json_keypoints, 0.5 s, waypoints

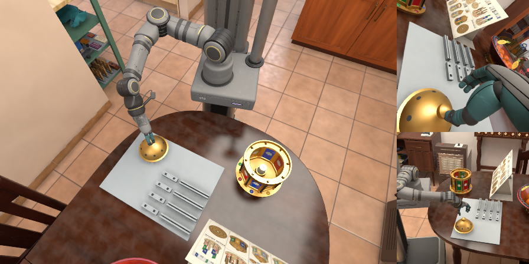R 410 -213 143, 0 1 -100, 84 54 0, 46, tips 13 10 104, 17 68 105, 4 69 105. Base. Camera 776 93 918, -48 -13 -87, -22 97 -2
{"arm": {"points": [410.1, -213.8, 262.8, 382.4, -230.8, 142.7, 437.6, -195.3, 142.9], "thumb": [12.8, 10.4, 104.4], "index": [17.5, 68.5, 105.0], "middle": [3.7, 68.8, 105.0]}, "base": [0.0, 0.0, 0.000]}

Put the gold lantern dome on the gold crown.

{"arm": {"points": [410.5, -221.8, 245.5, 382.9, -239.3, 125.5, 438.2, -204.1, 125.5], "thumb": [12.7, 10.4, 104.5], "index": [17.5, 68.9, 105.3], "middle": [3.6, 69.5, 104.7]}, "base": [0.8, 0.4, 0.001]}
